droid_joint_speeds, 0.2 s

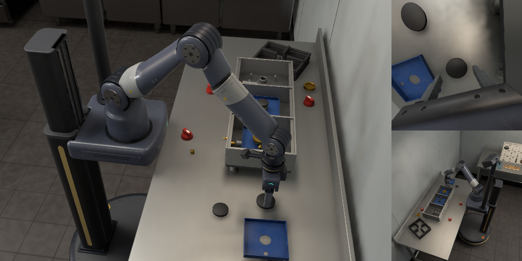R joints 20 54 75 0 51 -21, 549 -176 52, 0 0 -100, -1 100 0, 76. Torso joints 580. Base. Camera 461 -1056 1095, -11 73 -67, 99 15 0

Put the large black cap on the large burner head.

[0.03, 0.04, 0.00, 0.05, -0.04, -0.03, 0.31, 0.000, 0.000, 0.000, 0.00]
